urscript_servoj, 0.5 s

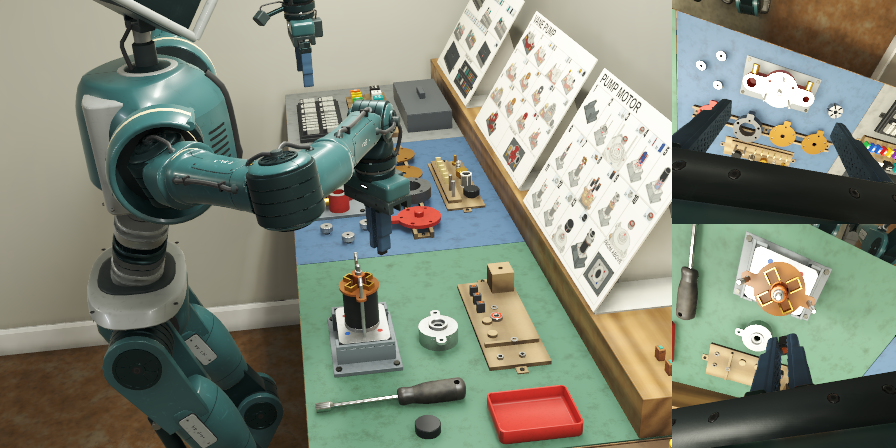R joints 111 61 -107 125 99 -85 33, 367 -233 183, 1 0 -100, -49 87 0, 9. L joints 0 116 18 120 -59 91 -146, 327 349 302, 0 0 -100, 0 100 0, 110. Torso joints 428. Base. Camera 153 -1460 845, 10 89 -45, 98 -15 -8
servoj([1.9460, 1.0579, -1.8629, 2.1809, 1.7366, -1.4916, 0.5815]) # right
rq_move(234) # right
servoj([-0.0030, 2.0310, 0.3096, 2.0913, -1.0234, 1.5842, -2.5436]) # left
rq_move(0) # left
set_torso([0.428])
set_base([0.000, 0.000, 0.0000])

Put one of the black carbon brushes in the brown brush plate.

servoj([1.9744, 1.2909, -1.8337, 2.3859, 1.7361, -1.5714, 0.3985]) # right
rq_move(240) # right
servoj([-0.0039, 2.0318, 0.3099, 2.0910, -1.0239, 1.5837, -2.5437]) # left
